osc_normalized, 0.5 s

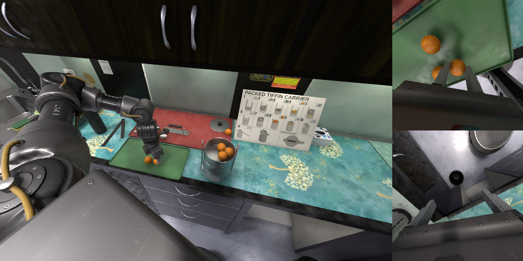R 355 -523 327, 0 0 -100, 0 100 0, 110. L 367 438 52, 0 0 -100, -35 -94 0, 37. Base. Head 33 44. Camera 119 45 658, 61 39 -69, 54 -84 0

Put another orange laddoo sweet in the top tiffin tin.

[0.000, 0.000, 0.000, 0.000, 0.000, 0.000, -1.00, 0.144, -0.477, 0.445, -0.004, -0.010, 0.221, 0.40, 0.000, 0.000, 0.000, 0.000, 0.000]
